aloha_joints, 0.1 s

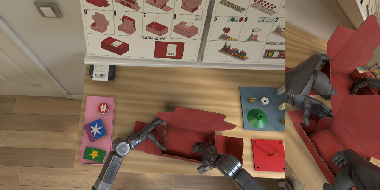R joints 80 16 -82 85 69 -66 33, 500 55 26, -28 1 -96, 75 63 -21, 64, tips 15 6 124, 21 86 125, 4 84 124, -12 83 121, -27 83 109. L joints 14 33 2 96 92 -46 23, 536 236 64, 20 -95 -25, -98 -21 1, 96, tips 24 22 118, 21 -114 119, 4 -115 120, -12 -115 116, -28 -111 98. Torso joints 207. Base. Camera 317 255 1163, 30 14 -94, 41 -91 -1
[0.238, 0.568, 0.036, 1.680, 1.605, -0.794, 0.405, 1.00, 0.024, 0.022, 0.118, 0.021, -0.114, 0.119, 0.004, -0.115, 0.120, -0.012, -0.115, 0.116, -0.028, -0.111, 0.098, 1.398, 0.286, -1.425, 1.489, 1.210, -1.144, 0.568, 0.67, 0.015, 0.006, 0.124, 0.021, 0.086, 0.125, 0.004, 0.084, 0.124, -0.012, 0.083, 0.121, -0.027, 0.083, 0.109, 0.207, 0.000, 0.000, 0.000]

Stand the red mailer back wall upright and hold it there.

[0.233, 0.540, 0.037, 1.664, 1.618, -0.787, 0.327, 1.00, -0.009, 0.018, 0.114, 0.021, -0.113, 0.119, 0.004, -0.115, 0.120, -0.012, -0.115, 0.117, -0.028, -0.112, 0.097, 1.396, 0.282, -1.426, 1.477, 1.233, -1.164, 0.563, 0.77, 0.015, 0.001, 0.124, 0.021, 0.092, 0.125, 0.004, 0.092, 0.125, -0.012, 0.091, 0.122, -0.027, 0.093, 0.108, 0.206, 0.000, 0.000, 0.000]
